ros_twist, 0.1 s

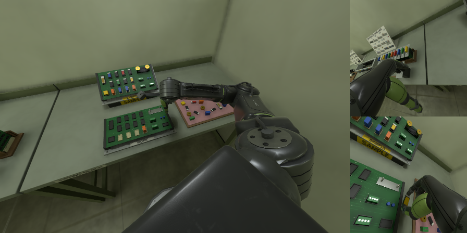R 450 -258 79, 1 0 -100, 87 -49 1, 16, tips 15 25 124, 15 68 125, 6 44 63, -10 42 56, -22 42 51. L 438 380 262, -1 0 -100, -98 -20 1, 96, tips 15 12 123, 21 -106 124, 4 -106 125, -13 -107 122, -28 -104 102. Base. Head -36 51. Camera 83 -45 524, 51 -38 -77, -59 -80 0

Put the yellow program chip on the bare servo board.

right_twist: {linear: {x: 0.075, y: 0.270, z: -0.005}, angular: {x: 0.01, y: 0.00, z: 0.54}}
right_gripper: {position: 0.001}
right_thumb: {thumb_x: 0.000, thumb_y: 0.000, thumb_z: 0.000}
right_index: {index_x: 0.000, index_y: 0.000, index_z: 0.000}
right_middle: {middle_x: 0.000, middle_y: 0.000, middle_z: 0.000}
right_ring: {ring_x: 0.000, ring_y: 0.000, ring_z: 0.000}
right_little: {little_x: 0.000, little_y: 0.000, little_z: 0.000}
left_twist: {linear: {x: 0.000, y: 0.000, z: 0.000}, angular: {x: 0.00, y: 0.00, z: 0.00}}
left_gripper: {position: 0.096}
left_thumb: {thumb_x: 0.000, thumb_y: 0.000, thumb_z: 0.000}
left_index: {index_x: 0.000, index_y: 0.000, index_z: 0.000}
left_middle: {middle_x: 0.000, middle_y: 0.000, middle_z: 0.000}
left_ring: {ring_x: 0.000, ring_y: 0.000, ring_z: 0.000}
left_little: {little_x: 0.000, little_y: 0.000, little_z: 0.000}
cmd_vel: {linear: {x: 0.000, y: 0.000}, angular: {z: 0.00}}
head: {pan: 0.00, tilt: 0.00}
